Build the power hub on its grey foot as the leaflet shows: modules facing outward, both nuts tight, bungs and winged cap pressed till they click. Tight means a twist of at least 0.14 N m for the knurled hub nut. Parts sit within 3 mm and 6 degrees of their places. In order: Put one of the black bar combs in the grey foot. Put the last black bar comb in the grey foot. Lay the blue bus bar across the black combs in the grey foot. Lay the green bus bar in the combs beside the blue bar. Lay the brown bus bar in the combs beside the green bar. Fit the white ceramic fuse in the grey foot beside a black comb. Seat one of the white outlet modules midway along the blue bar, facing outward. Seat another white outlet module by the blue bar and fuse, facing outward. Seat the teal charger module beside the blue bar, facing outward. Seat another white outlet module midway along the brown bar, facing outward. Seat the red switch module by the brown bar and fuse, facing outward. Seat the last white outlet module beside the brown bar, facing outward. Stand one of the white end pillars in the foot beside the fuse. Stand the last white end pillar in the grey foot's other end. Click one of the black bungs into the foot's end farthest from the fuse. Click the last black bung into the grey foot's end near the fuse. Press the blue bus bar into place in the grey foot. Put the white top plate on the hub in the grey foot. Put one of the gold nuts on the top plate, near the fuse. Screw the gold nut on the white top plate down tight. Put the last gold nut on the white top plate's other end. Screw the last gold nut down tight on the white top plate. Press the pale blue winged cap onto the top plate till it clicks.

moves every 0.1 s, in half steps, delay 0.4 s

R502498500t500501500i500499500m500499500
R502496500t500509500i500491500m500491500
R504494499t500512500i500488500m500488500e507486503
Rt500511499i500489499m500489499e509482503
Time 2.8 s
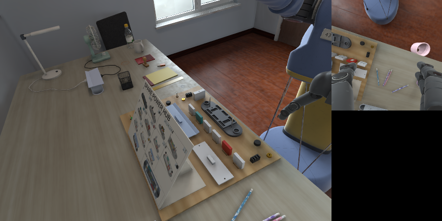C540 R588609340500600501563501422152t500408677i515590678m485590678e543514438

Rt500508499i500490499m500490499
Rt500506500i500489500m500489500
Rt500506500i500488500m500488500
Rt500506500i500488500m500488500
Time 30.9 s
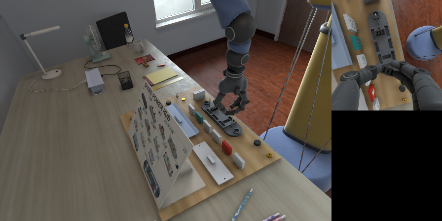C540 R548647413498599511596499528024t500476677i515518676m485528679e517475461

Re494524511
R504500499
R506496499500502500500m500485496
hold
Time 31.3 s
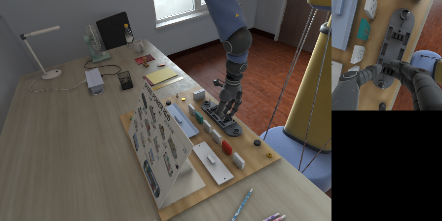C540 R547660416494600507575500566023t500476676i515516676m485528679e515487464

R502498500
Rt500509497i500501500m500487496
hold
hold
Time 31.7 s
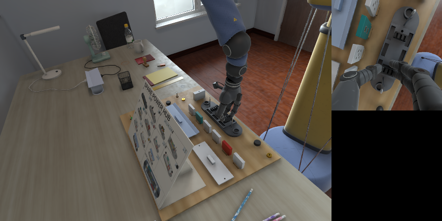C540 R547660416493600506575501567022t500477676i515515676m485528679e515487465

R500500500502498500500
R498504500502496498500e493520519
R498508500m500486496
R501508504
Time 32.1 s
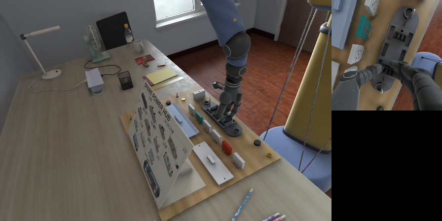C540 R547661416493600506575501566023t500477676i515516676m485528679e515487465

R503504504e494528525
R505500505504500501500e493538530
R504502501512500500500e501542504
R503504493518500499500e509546478
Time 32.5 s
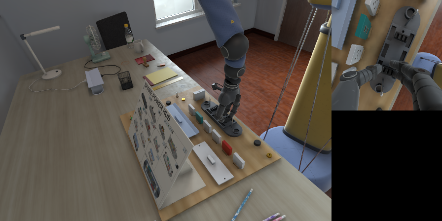C540 R546662417494600507573499568023t500477676i515516676m485528679e514490467

R502504489518500499500e510540474
R503504493514500500500e509532478
R502500498508500501500
hold
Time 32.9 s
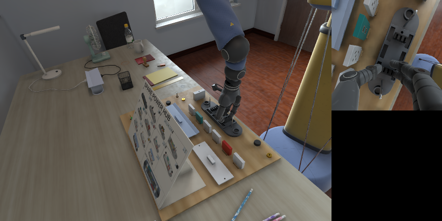C540 R546663417495599514573494568023t500477676i515516676m485528679e514498468

hold
hold
hold
hold
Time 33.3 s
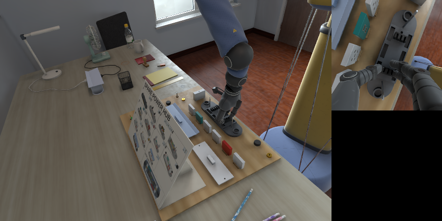C540 R546664416495598520573489567023t500477676i515516676m485528679e515502466

hold
Rt500504499m500492498
Rt500499500m500499500
Rt500499500i500502500m500501500
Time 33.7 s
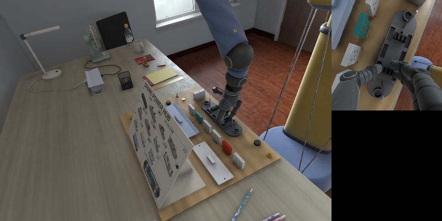C540 R546664416495598520573490567023t500477676i515516676m485528679e515501465

Rt500497500i500503500m500503500
Rt500496500i500505500m500504500
Rt500491500i500511501m500506499
Rt500490500i500511501m500504499
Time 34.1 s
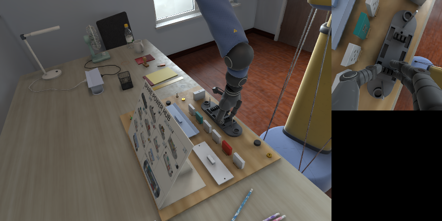C540 R546664416495598520573490567025t500476676i515516676m485529679e515501465

Rt500489501i500509502m500502500
Rt500489502m500501500
Rt500489502i500503501
R500494498t500488503e498508511
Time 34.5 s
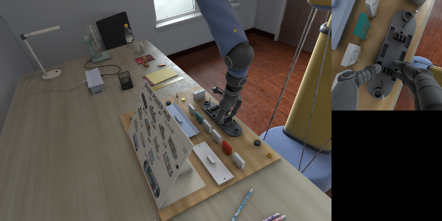C540 R546664416495598521573489567034t500473675i515526677m485533678e515501465

R500482498t500488503m500498500e494520527
R500474500502500500500t500489503e492520536
R502470502t500501500m500498500e493510530
R504474499t500506499e495508521
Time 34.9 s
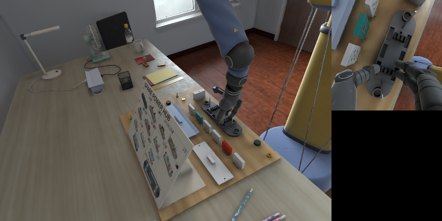C540 R547663416495598520573490567041t500469675i515531678m485534678e515502466

Rt500507499e498504511
hold
hold
hold
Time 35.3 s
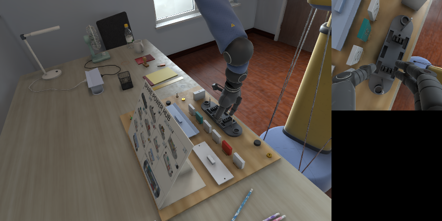C540 R546658416495598521573489567046t500463677i515531678m485532678e513504472

R487476510500504500500t500509500i500492500m500492500e491512544
R470458525498510500500t500513500i500488500m500488500e484504576
R438458553496522499500t500513500i500488500m500488500e480488602
R412474571496532499500t500504498i500497499m500497499
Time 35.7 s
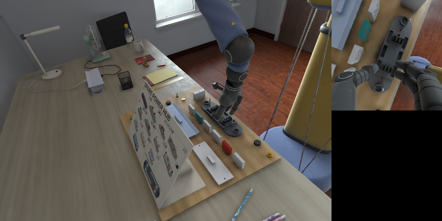C540 R546658416495598521573489567043t500467677i515531678m485532678e514504472

R396488582496536499500t500513495i500490497m500490497
R391496580496538499500t500503499i500498499m500498499
R389498575496538499500t500511497i500492498m500491498e498496602
R383498566496538501500t500516493i500487495m500486495e501496583
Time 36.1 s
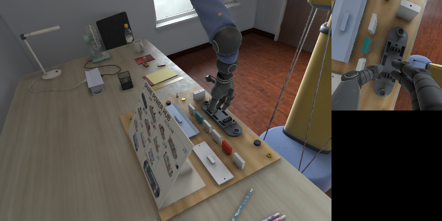C540 R534651425499598519582490556018t500480676i515520678m485521678e510502492

R379498554494538501500t500498501i500501501m500501501e503498568
R376500548494538501500t500488505i500506503m500506503e505504554
R371500539494538503500i500508504
R370500525494538503500
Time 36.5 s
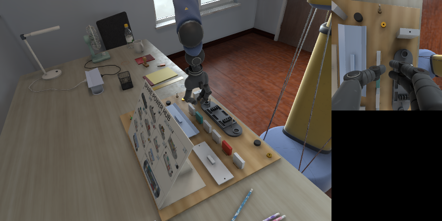C540 R511651440505599516594490532000t500493672i515511675m485511675e509501513

R367500515496538503500
R365498508496538503500
R373504502495536505500
R383510501495532505500
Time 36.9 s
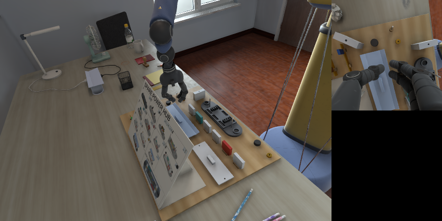C540 R484652448509599510599491506012t500482676i515517678m485516678e510502522

R421524501499520504500e503534443
R459532498501510504500
R488524498
R500506500
